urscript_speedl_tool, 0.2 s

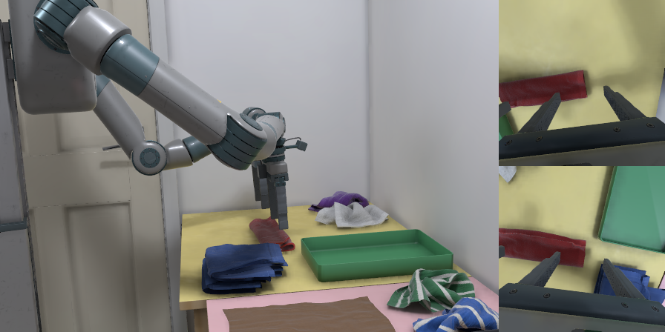R 62 416 1516, 5 100 1, 16 0 -99, 99. L 20 417 1748, 5 100 1, -16 0 99, 100. Base. Camera 1267, -1 17 99, 100 5 0

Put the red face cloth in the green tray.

speedl(in_tool([-0.001, 0.002, 0.040, 0.10, -0.05, -0.04]), a=5) # right
rq_move(87) # right
speedl(in_tool([-0.001, 0.005, 0.040, 0.12, 0.05, -0.03]), a=5) # left
rq_move(87) # left
set_base([0.000, 0.000, 0.00])
